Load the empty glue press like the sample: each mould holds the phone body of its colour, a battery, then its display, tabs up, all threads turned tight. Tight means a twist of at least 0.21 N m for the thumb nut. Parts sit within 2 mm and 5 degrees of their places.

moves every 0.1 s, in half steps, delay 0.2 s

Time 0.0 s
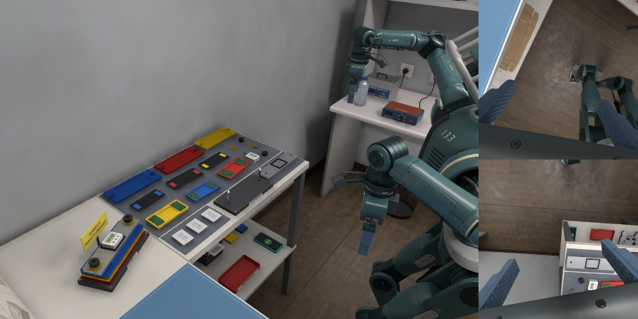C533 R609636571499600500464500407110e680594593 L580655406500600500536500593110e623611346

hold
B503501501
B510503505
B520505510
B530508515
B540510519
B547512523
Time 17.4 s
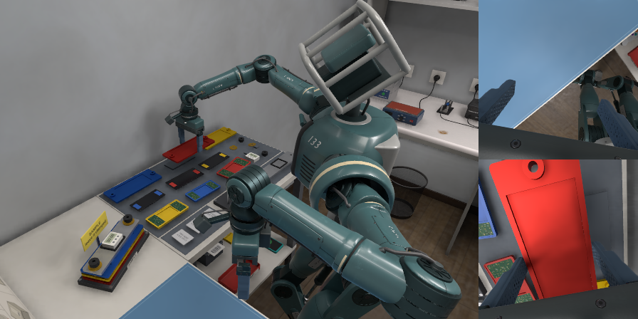C533 R457689562499600499421499561086e529615583 L510655377500600500507500600110e570611333

R572500422
R572498422
R572498419
R567502426
R550510446
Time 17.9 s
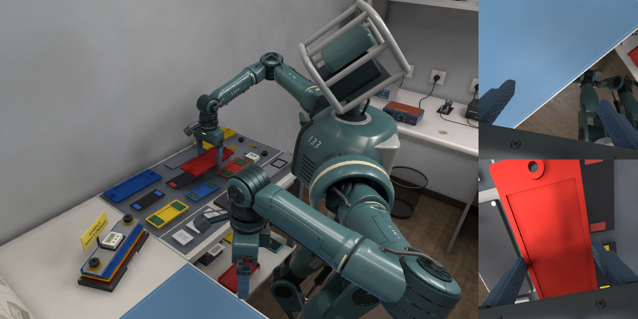C533 R479688538499600500421500562086e534614586 L510654377500600500507500600110e570611333

R531518467
R512514486
hold
hold
R500498500
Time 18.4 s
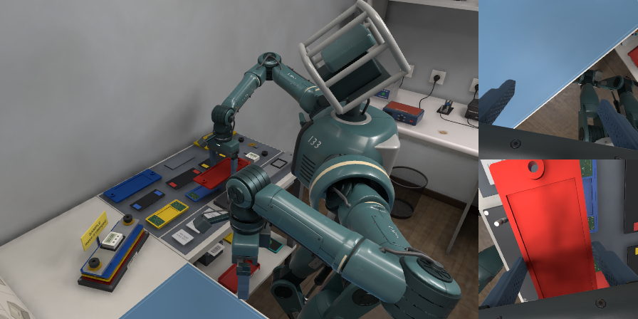C533 R491691525500600499421500562086e532614585 L510655377500600500507500600110e570611333

R504498499
R526498498e512494506
R551498495e522492513
R576498491
R586498491
R570506493
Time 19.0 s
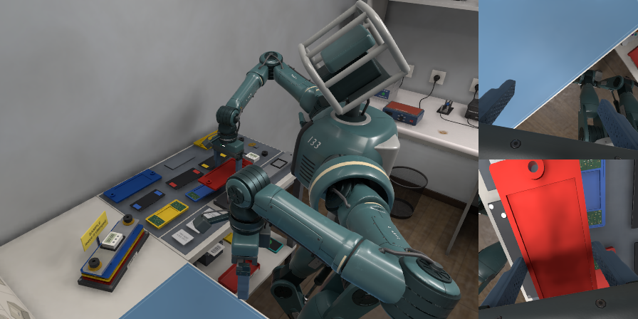C533 R497691524500600499421500562086e534613586 L510655377500600500507500600110e570612333

R542512496
R518508497
R504502499
hold
hold
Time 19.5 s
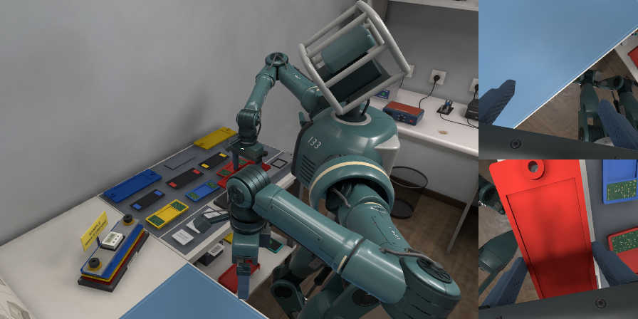C533 R512693523500600499421500562086e539615589 L510655377500600500507500600110e570612333

R500510500
R498520501
R498524501498500501500e498520504
R500522500e498524501
R501520502e498518501
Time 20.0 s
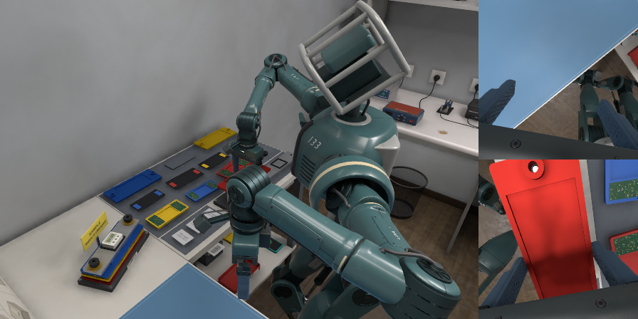C533 R511696523500600499421500562086e538616589 L510655377500600500507500600110e570612333

R500516500
R500510500
hold
hold
hold
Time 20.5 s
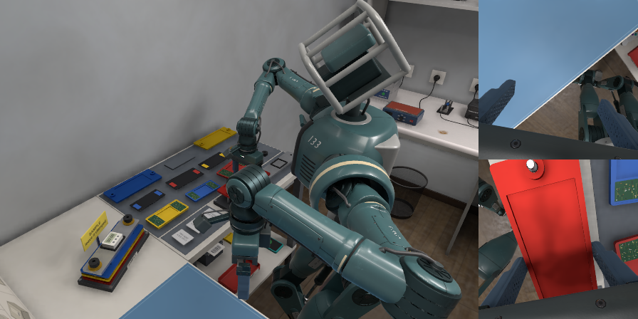C533 R512701523499600499421500562086e538620590 L510655377500600500507500600110e570611333

R500514500
R502532499
R502540499e490526497
R500536500e497530502
R500524500500500503500e500526500
R500514500e500512500
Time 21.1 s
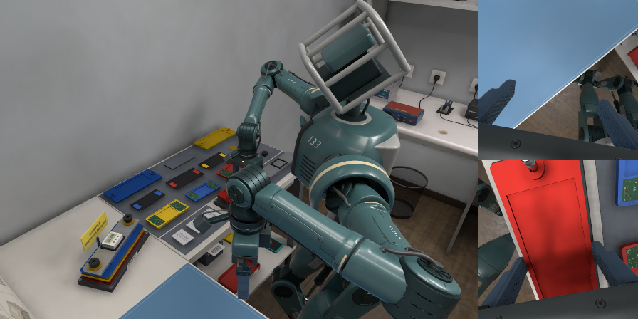C533 R512707523499600499421500562086e536624589 L510655377500600500507500600110e570611333

hold
hold
hold
hold
R500502500500500500510
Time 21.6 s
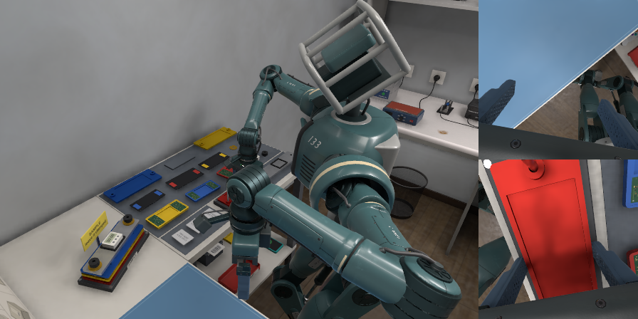C533 R512711523498600499421500562086e536627589 L510655377500600500507500600110e570611333

R500500500500500500509
hold
hold
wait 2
R500486500
R500464500
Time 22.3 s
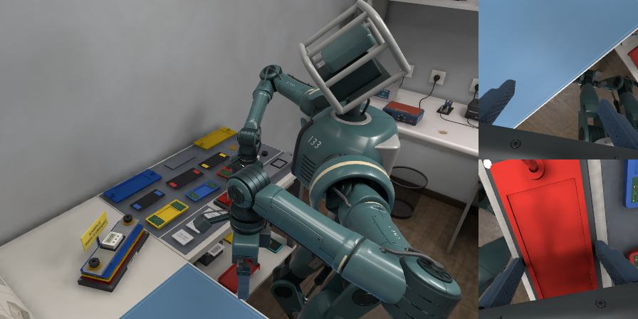C533 R512711523499600499421500562095e536627589 L510655377500600500507500600110e570611333

R496442505
R495424516
R489430538500500500490
R480454564502496499500
R474476582502492499500
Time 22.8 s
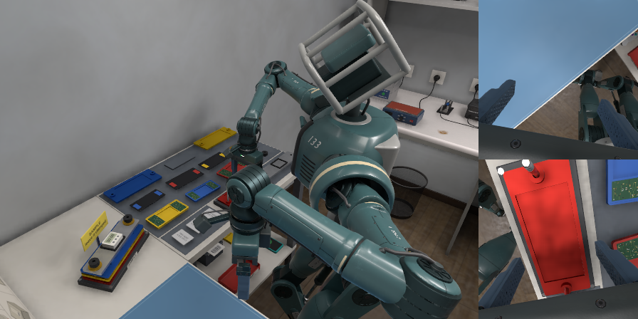C533 R511698525498600499421499562095e541623592 L510655377500600500507500600110e570611333

R471492589499492498500
R472504593502494499500
R473510592502492499500
R475528581
R482552560502496499500
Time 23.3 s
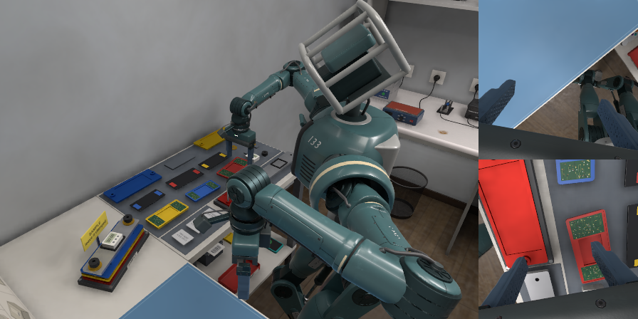C533 R504692546499600499418500558085e559625598 L510655377500600500507500600110e570611333

R487560537503498500500e496502498
R495550516
R498530504
hold
hold
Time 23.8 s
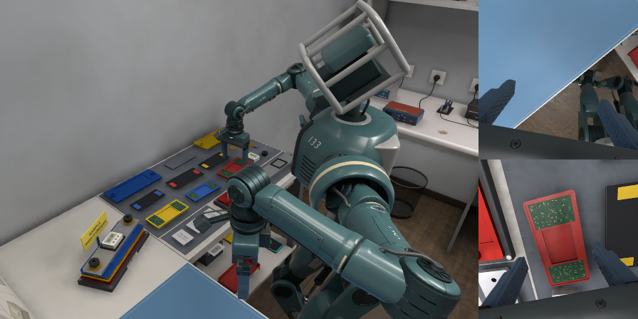C533 R500704561500600499416500555085e562627599 L510655377500600500507500600110e570612333

hold
hold
R497514502
R496528505500498500500
R498528504
R500522500
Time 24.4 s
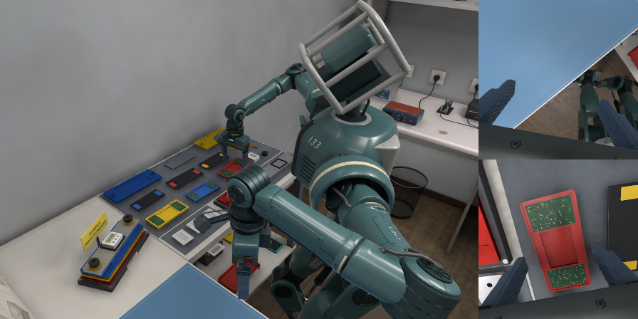C533 R499707561499600500416500555085e561628599 L510655377500600500507500600110e570612333

R500512500
R500506500
hold
R500500500501500502481
hold
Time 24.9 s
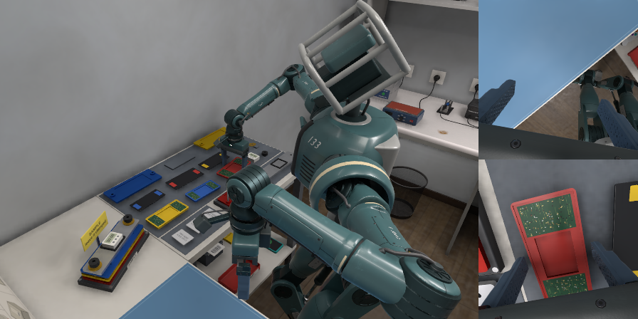C533 R499712561499600500416500554085e559629599 L510655377500600500507500600110e570612333

R500498500500500500500
hold
hold
R500500500500500500493
R500500500500500500504
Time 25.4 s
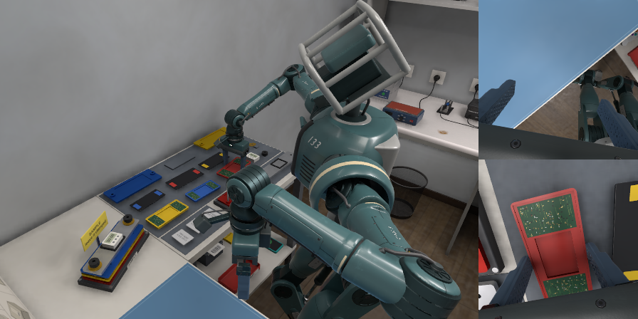C533 R499712561499600500416499554072e559629599 L510655377500600500507500600110e570612333

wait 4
R499472498
R501442494
R506422481
R510416463
R517432435500504500500
R523456413499508498500
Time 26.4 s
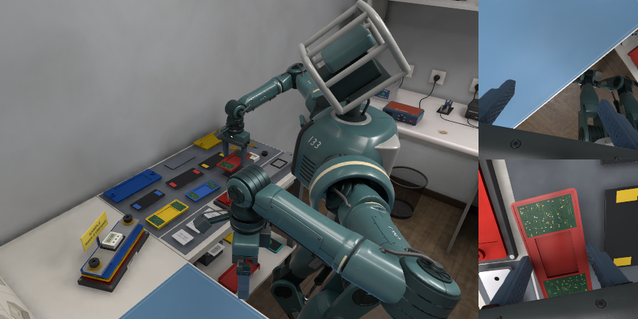C533 R500698559499600500416499554072e562627599 L510654377500600500507500600110e570612333

R526480404499508498500
R528494400499508498500
R528504397500508500500
R524516405500508500500
R517546435
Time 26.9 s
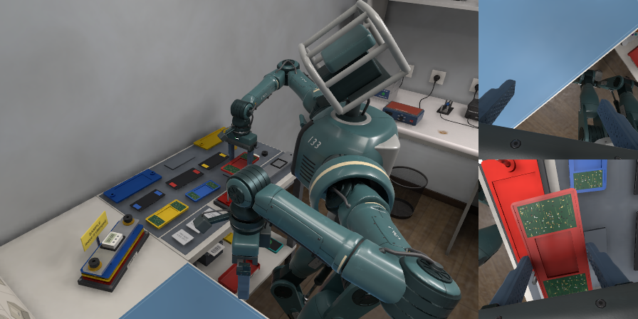C533 R507690534500600500420500560072e551623596 L510654377500600500507500600110e570612333

R511576464
R505572486e473524487
R500550497e486518491
R500524500e496508498 Le500498500
hold
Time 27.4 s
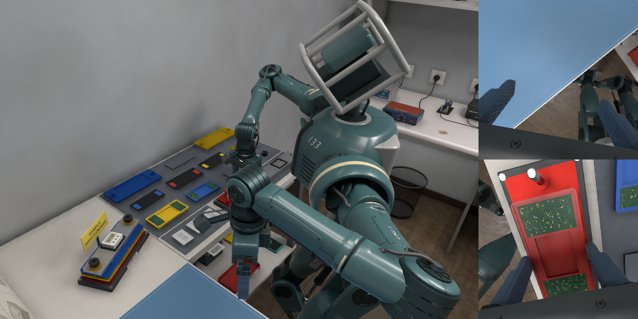C533 R510705521500600500421500562072e535626589 L510654378500600500507500600110e570612333

hold
hold
R498502501
R498504501
R501506502
R501506502
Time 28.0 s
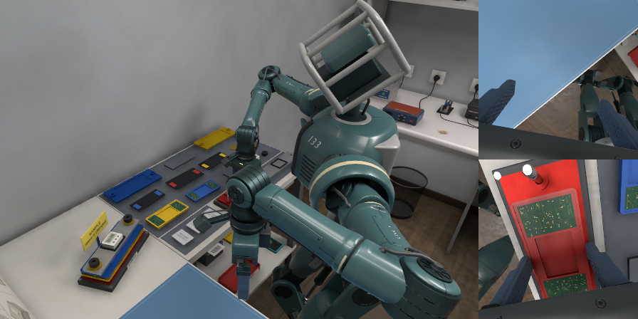C533 R510707521500600500421500562072e534627588 L510655377500600500507500600110e570611333

R500506500
R500508500
hold
hold
R500504500
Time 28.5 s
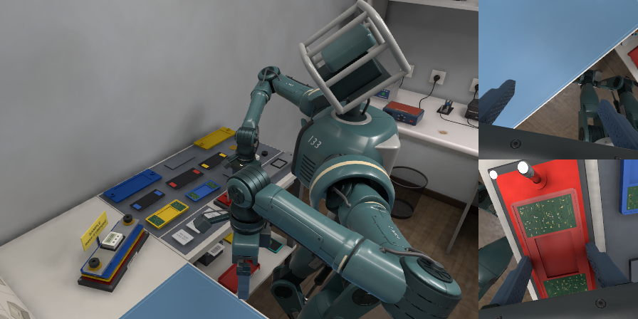C533 R510709521499600500422500562072e534628588 L510654377500600500507500600110e570611333

hold
R500502500498500501510
R500500500498500501509
hold
hold
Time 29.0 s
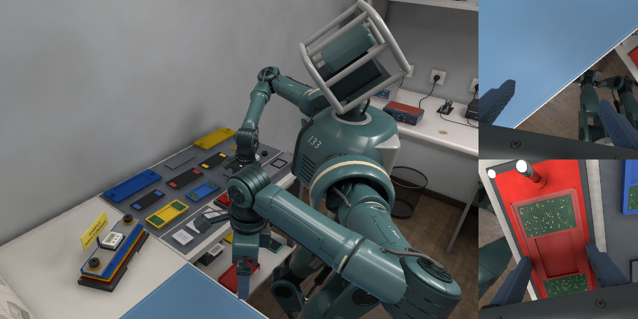C533 R510709521500600500421500562072e534628588 L510655377500600500507500600110e570611333

R500494500
R500470500
R496444495500500500492
R483428480
R467426462e467458475
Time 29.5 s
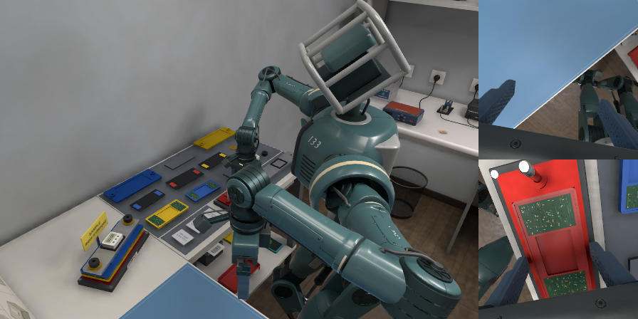C533 R510706521499600500421500562081e535627589 L510655377500600500507500600110e570611333

R448450439e435464446
R434480424e420480430
R429496418500502500500
R429500418
R430502420
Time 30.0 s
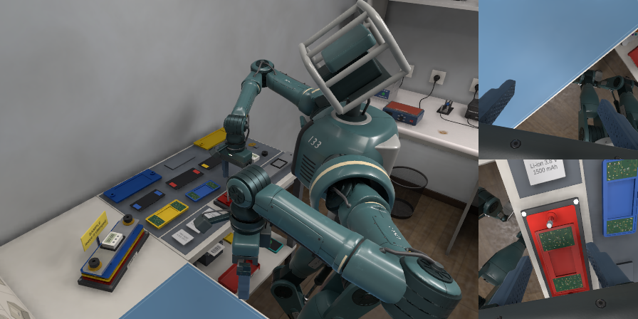C533 R500692509499600500421500562073e523619578 L510655377500600500507500600110e570612333

R428502419
R429504421
R430512422
R444542434
R458566454e478536439
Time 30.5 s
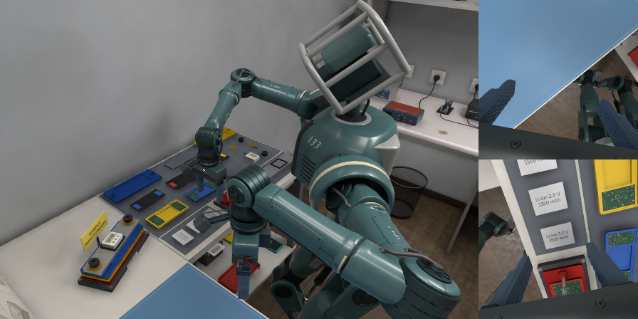C533 R480692486500600500422500563073e506620555 L510655377500600500507500600110e570612333

R478566477
R492552496
R500530503
hold
hold
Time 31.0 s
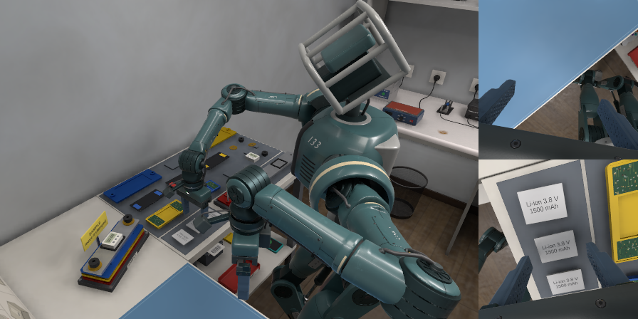C533 R471706475500600500422500563073e500629541 L510655377500600500507500600110e570612333

hold
R502512499
R505524496
R506526498500498500500
R502520499
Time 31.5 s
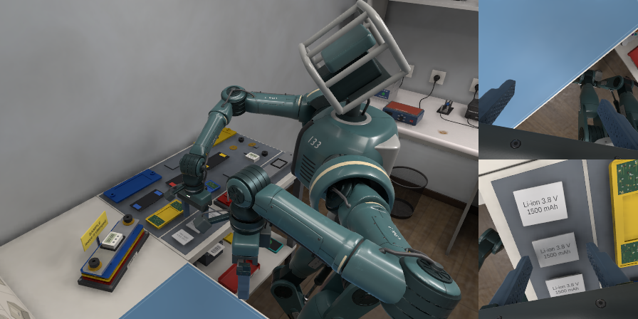C533 R471709475499600499422500563073e500630541 L510654377500600500507500600110e570612333

R500512500
hold
hold
R500502500
R500502500500500500483
hold
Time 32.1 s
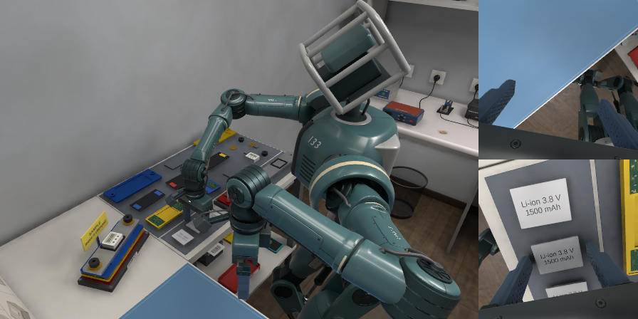C533 R471712475499600499422500562073e500632540 L510655377500600500507500600110e570612333

hold
hold
hold
hold
R500472500
R502442503
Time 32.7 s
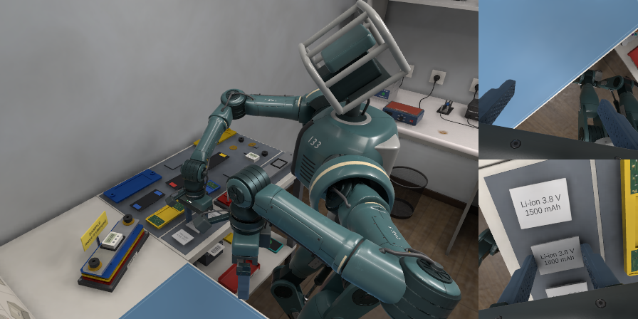C533 R471712475499600499422500562059e500633540 L510655377500600500507500600110e570612333

R512420513
R522412526500504500500
R528432534500524500500
R533458541500546497500
R540478547500560497500e523474548
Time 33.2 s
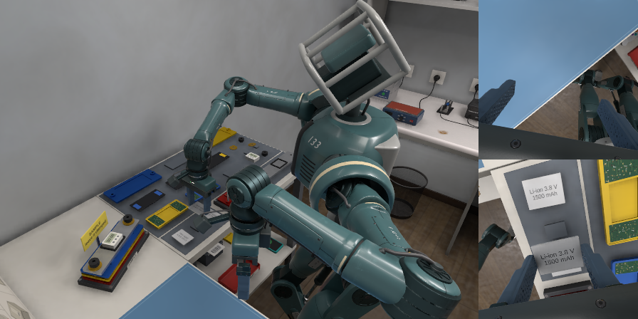C533 R475695479498600499424499565059e502624546 L510655377500600500507500600110e570612333

R545490554500568500500
R552496563500570500500
R560500570500572500500
R561500572499570498500
R561500572500570497500
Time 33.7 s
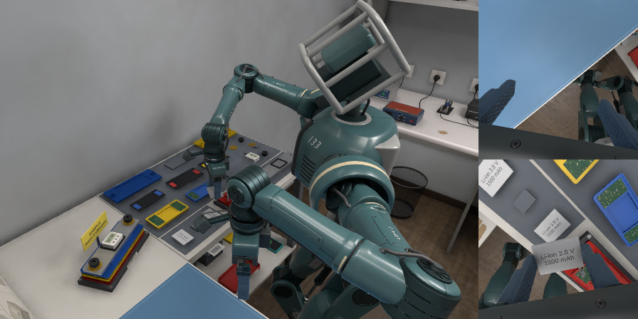C533 R487690494499600499474500597059e510617562 L510655377500600500507500600110e570612333

R561500572500572497500e562494566
R557502570502570499500
R553504565500572500500
R545514554500568500500
R533546538502540499500
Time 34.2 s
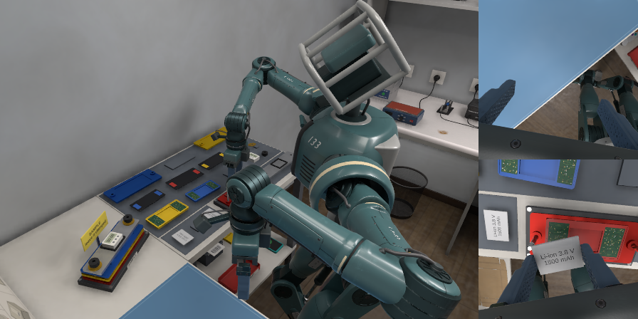C533 R504690514499600499540501591059e526617581 L510655377500600500507500600110e570612333

R521574525
R511572512
R504550505500500500500e491518494
R501526502
R499508498
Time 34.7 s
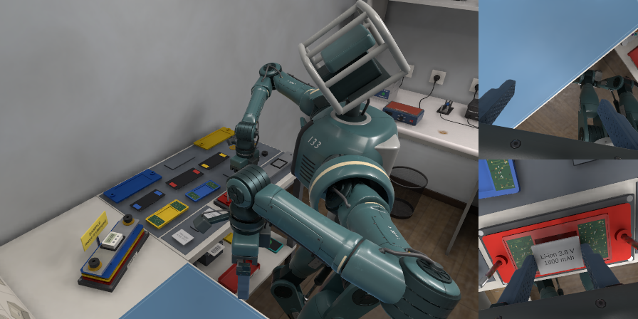C533 R510705521500600500562500579059e535625589 L510654377500600500507500600110e570612333

hold
hold
R500502500
R500504500
R500506500
R500506500
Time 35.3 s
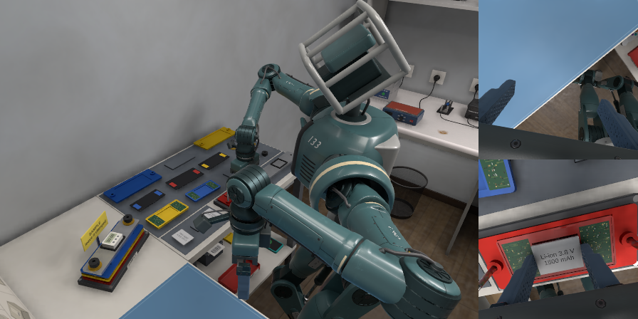C533 R510707521499600500562501578059e534626588 L510655377500600500507500600110e570612333

R500504500
R500504500
hold
hold
R500500500499500498510
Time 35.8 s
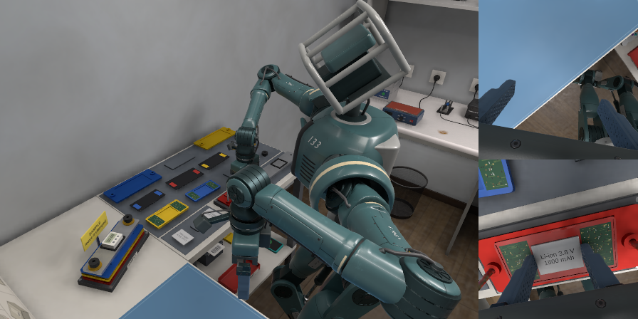C533 R510709521499600500562501578059e533626588 L510655377500600500507500600110e570612333

hold
hold
hold
hold
hold
hold
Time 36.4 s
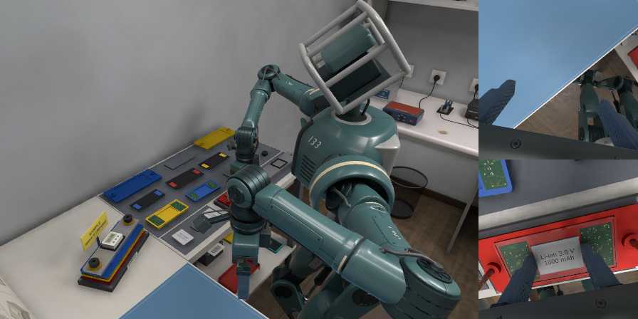C533 R510709521500600499562501579059e534626588 L510655377500600500507500600110e570612333

hold
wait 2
R497496500
R486476505
R474458509501496502510
R462466513500476500500
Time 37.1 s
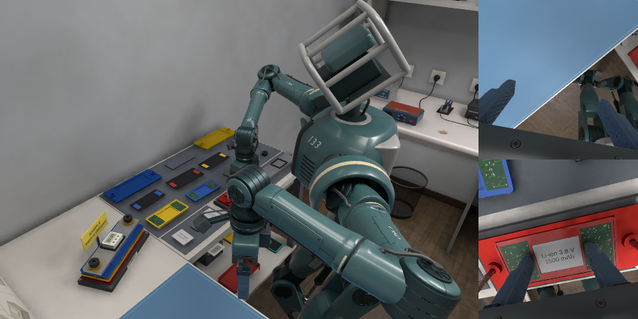C533 R510708521500600499562500579069e534626588 L510655377500600500507500600110e570612333

R450482517500454500500
R432492526500440500500e491488492
R417498529500432500500e483490488 Le500498500
R407500532500428500500e475496483
R406502535501428502500
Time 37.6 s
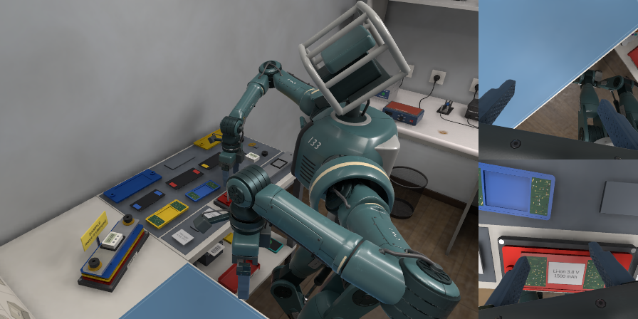C533 R495701527500600499530501596079e534622588 L510655377500600500507500600110e570612333

R406502535500428503500
R405500533498428501500
R409500532500428500500
R414500532501428502500
R429506525501436502500
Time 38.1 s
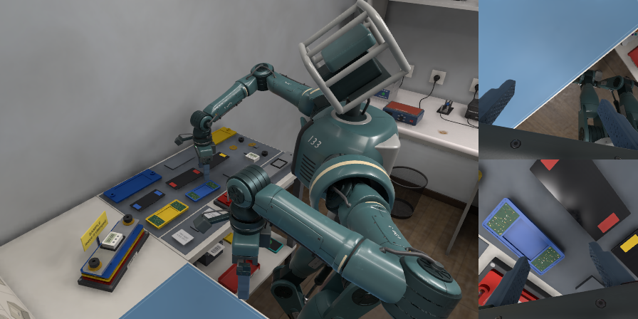C533 R469701536500600499463501593079e526623582 L510655377500600500507500600110e570611333

R441512521501446502500
R459522515501468502500
R471528511
R485518506
hold
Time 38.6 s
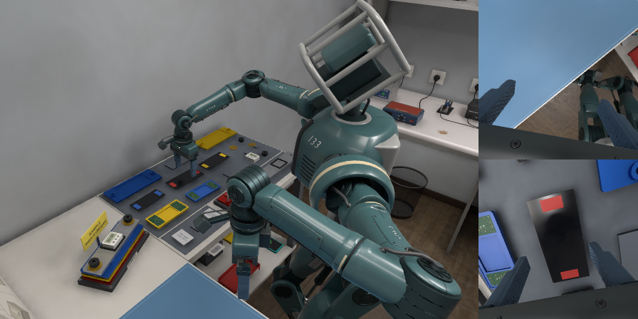C533 R453705541500600500425500566079e518627575 L510655377500600500507500600110e570611333

hold
hold
R503514500
R503528500500498500500
R502532499
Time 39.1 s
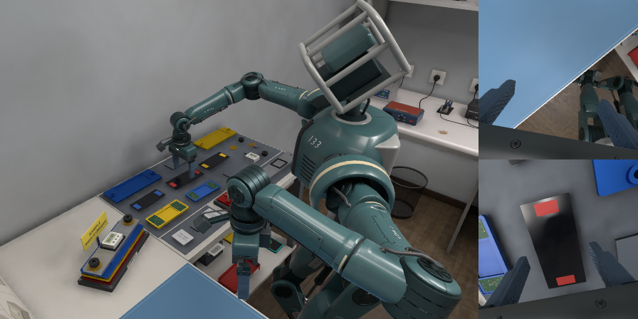C533 R452706542499600500425500566079e517629573 L510655377500600500507500600110e570611333

R500524500e492504493
R500512500
hold
hold
hold
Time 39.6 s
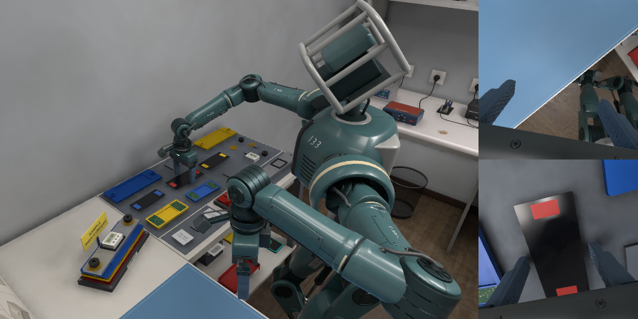C533 R452712542499600500425500566079e516630572 L510655377500600500507500600110e570611333

R500502500
R500502500500500500482
hold
hold
hold
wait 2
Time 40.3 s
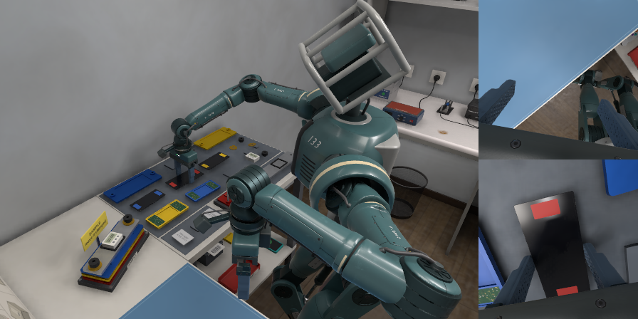C533 R452713542499600500425500566066e516631572 L510655377500600500507500600110e570611333

R500470500
R503440498
R520418493
R539410489
R565430480
R589456469499498498500
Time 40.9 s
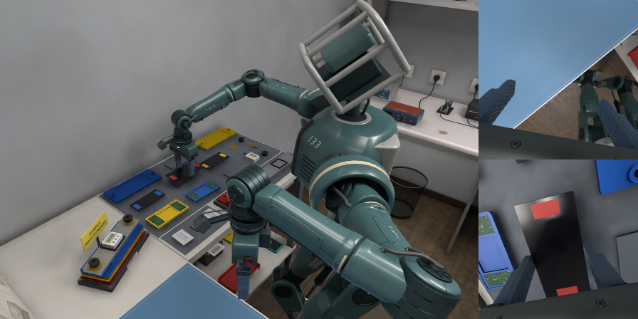C533 R454701541499600500425499566066e519625575 L510655377500600500507500600110e570611333

R602480467499496498500
R605494464e544488532
R605500464500498497500
R605500464500496497500
R607504466499496498500
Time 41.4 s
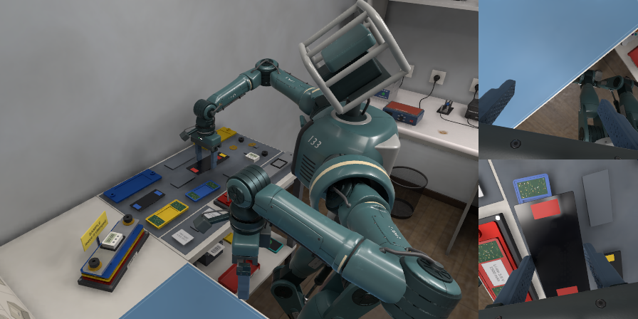C533 R477690534499600500423499564066e531619585 L510655377500600500507500600110e570611333

R602512467
R575542474499498498500e506514505
R544574485e489524496
R522574493e484528492
R509552498e488520494
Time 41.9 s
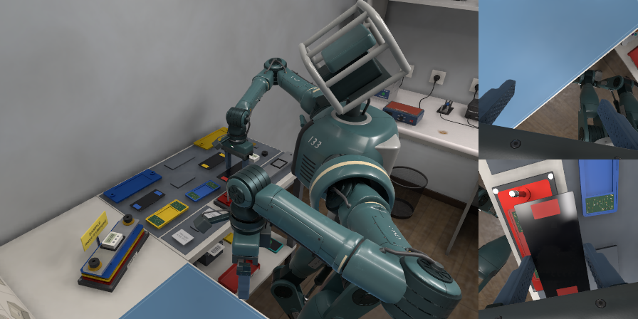C533 R504694525499600500422499562066e538621590 L510654377500600500507500600110e570612333

R500526500
hold
hold
hold
hold
